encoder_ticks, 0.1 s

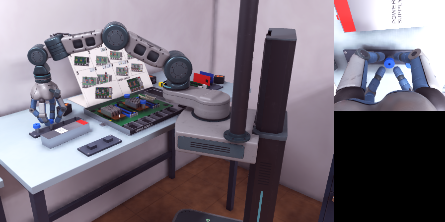R joints 16 -43 53 56 0 71 7, 674 192 49, -1 0 -100, 94 34 -1, 38, tips 0 -29 157, 28 0 157, 0 28 157, -28 0 157. Torso joints 581. Base. Camera -149 1161 584, 30 -87 -39, -95 -32 0
2224,1558,2654,2687,2049,2856,2133,38,0,-29,157,28,0,157,0,28,157,-28,0,157,581,0,0,2048

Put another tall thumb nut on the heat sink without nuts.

2227,1556,2656,2691,2049,2849,2133,37,0,-29,157,28,0,157,0,28,157,-28,0,157,581,0,0,2048
